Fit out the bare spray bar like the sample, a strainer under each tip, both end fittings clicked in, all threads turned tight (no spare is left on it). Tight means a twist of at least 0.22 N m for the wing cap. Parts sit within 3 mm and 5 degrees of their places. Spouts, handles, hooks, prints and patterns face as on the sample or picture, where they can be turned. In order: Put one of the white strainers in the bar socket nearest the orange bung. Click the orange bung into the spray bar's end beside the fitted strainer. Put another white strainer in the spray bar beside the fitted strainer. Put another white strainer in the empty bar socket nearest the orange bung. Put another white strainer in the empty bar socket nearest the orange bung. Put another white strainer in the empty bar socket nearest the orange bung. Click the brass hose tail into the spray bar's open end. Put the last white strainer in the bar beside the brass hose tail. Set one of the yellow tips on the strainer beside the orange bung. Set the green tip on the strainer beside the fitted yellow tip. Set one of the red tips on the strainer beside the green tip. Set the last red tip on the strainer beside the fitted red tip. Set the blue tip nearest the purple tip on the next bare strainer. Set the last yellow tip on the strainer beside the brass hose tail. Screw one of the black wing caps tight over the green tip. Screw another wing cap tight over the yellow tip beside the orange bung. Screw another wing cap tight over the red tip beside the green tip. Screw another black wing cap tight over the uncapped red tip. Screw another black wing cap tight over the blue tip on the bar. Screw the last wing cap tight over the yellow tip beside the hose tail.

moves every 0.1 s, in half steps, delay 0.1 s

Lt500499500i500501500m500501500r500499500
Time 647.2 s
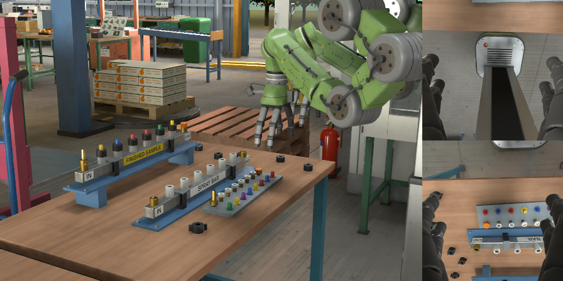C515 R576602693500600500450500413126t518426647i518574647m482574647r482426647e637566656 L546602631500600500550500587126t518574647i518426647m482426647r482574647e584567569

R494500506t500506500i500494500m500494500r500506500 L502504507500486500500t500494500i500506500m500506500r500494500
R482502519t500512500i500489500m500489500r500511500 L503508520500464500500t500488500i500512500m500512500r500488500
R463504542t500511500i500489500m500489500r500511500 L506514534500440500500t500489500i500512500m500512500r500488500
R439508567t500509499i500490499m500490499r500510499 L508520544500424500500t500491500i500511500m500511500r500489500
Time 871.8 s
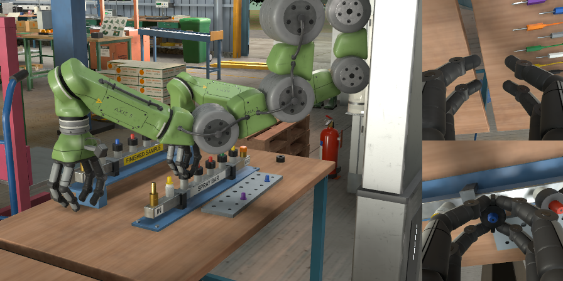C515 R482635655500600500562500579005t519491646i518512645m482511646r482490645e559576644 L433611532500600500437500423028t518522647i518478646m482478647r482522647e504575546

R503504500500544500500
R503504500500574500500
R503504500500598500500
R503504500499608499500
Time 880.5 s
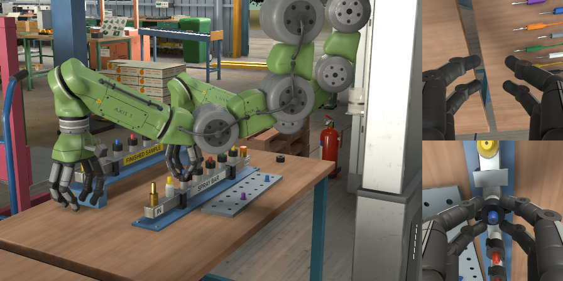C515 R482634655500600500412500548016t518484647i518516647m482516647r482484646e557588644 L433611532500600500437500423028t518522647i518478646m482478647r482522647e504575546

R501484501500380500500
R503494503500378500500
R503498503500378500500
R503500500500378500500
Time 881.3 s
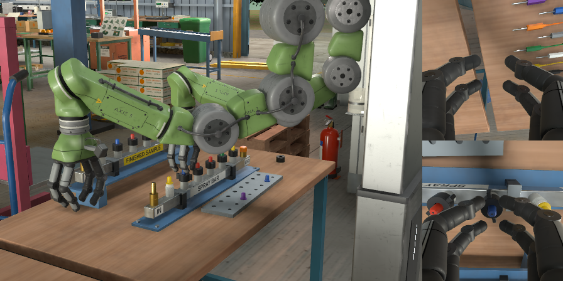C515 R482630655500600500476500403016t518484647i518516647m482516647r482484647e557583644 L433611532500600500437500423028t518522647i518478646m482478647r482522647e504575546

R503500500500378500500
R501498501500378500500
R504498501500378500500
R503498500501378501500
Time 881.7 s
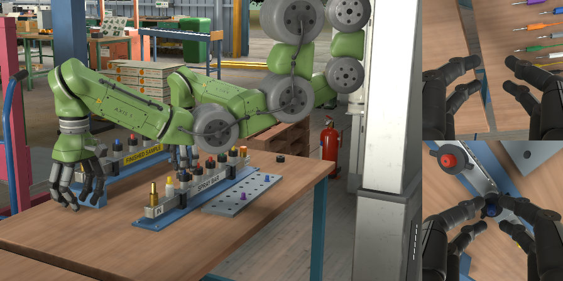C515 R482631655500600500551500414016t518484647i518516647m482516647r482484647e557581644 L433611532500600500437500423028t518522647i518478646m482478647r482522647e504575546

R503498500501378501500
R503500500500378500500
R501498501500376500500
R503498503500378500500
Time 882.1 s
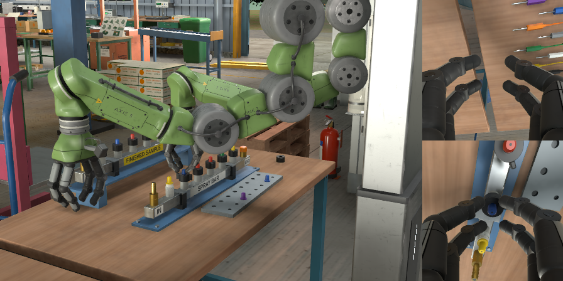C515 R482631654500600500599500485016t518484647i518516647m482516647r482484647e558578644 L433611532500600500437500423028t518522647i518478646m482478647r482522647e504575546

R504498501500378500500
R503500500500380500500
R503500500501396501500
R503504500500418503500
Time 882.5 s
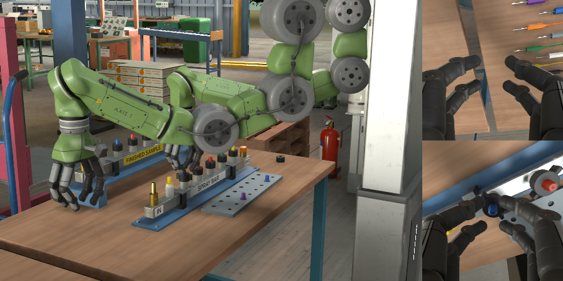C515 R482631655501600500574500567016t518484647i518516647m482516647r482484647e558575644 L433611532500600500437500423028t518522647i518478646m482478647r482522647e504575546

R503520500499452501500
R501534501
R501528501
hold
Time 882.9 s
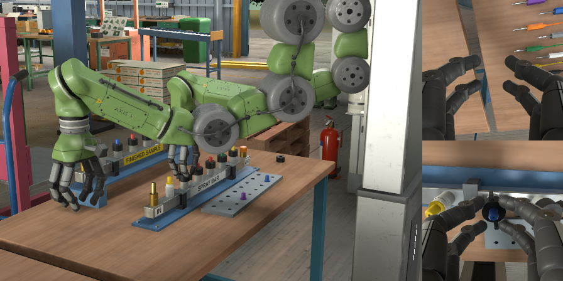C515 R482635655500600500543500590016t518484647i518516647m482516647r482484647e559575644 L433611532500600500437500423028t518522647i518478646m482478647r482522647e504575546

hold
hold
hold
R503502500500522500500t500503500r500504500
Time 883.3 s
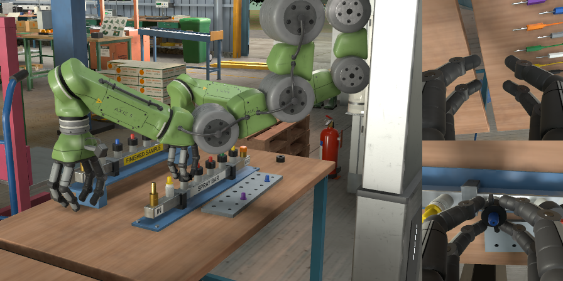C515 R482636655500600500544500590016t518484647i518516647m482516647r482484647e559576644 L433611532500600500437500423028t518522647i518478646m482478647r482522647e504575546

R503504500500550500500t500506500m500499500r500506500
R503504500500578500500r500506500
R504502501500600500500t500501500
R504502501500610500500t500504498i500492498m500491497r500507497
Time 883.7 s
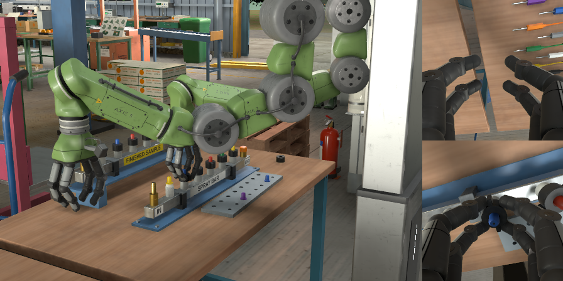C515 R482637655500600500582500557013t518487647i518516647m482517647r482488648e559578644 L433611532500600500437500423028t518522647i518478646m482478647r482522647e504575546

R504502501500614500500t500508496i500486495m500485494r500512494
R506500500500614500500t500512494i500482492m500481492r500517491
R504500498499614501500i500484493m500484493
R503498500499614501500m500487494
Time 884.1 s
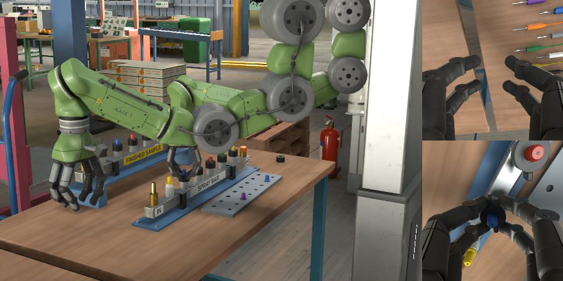C515 R482637655500600500599500488008t519489646i518513646m482512646r482490646e559580644 L433611532500600500437500423028t518522647i518478646m482478647r482522647e504575546

R503498500499614499500m500488495
R501498499499614499500r500515493
R503498500500612500500
R504498498499612501500
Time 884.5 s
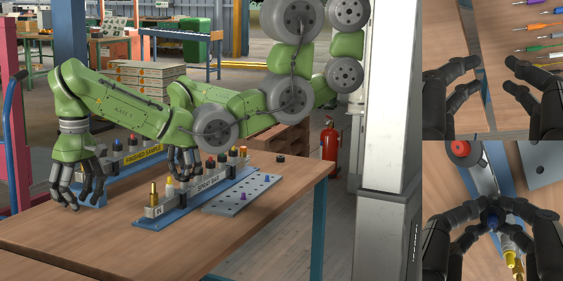C515 R482637655500600500550500414008t519489646i518513646m482512645r482490646e558583644 L433611532500600500437500423028t518522647i518478646m482478647r482522647e504575546

R503498497499614501500
R503496497500614500500
R503496497500614500500
R503498497499614501500
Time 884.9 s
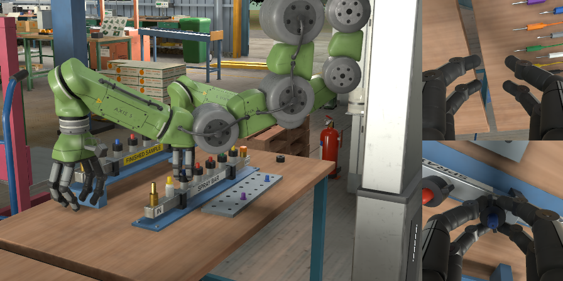C515 R482637655500600500480501402008t519489646i518513646m482511645r482490646e558585644 L433611532500600500437500423028t518522647i518478646m482478647r482522647e504575546

R503496497499610501500
R503496497499590501500
R501496499500568500500
R501496499500552500500
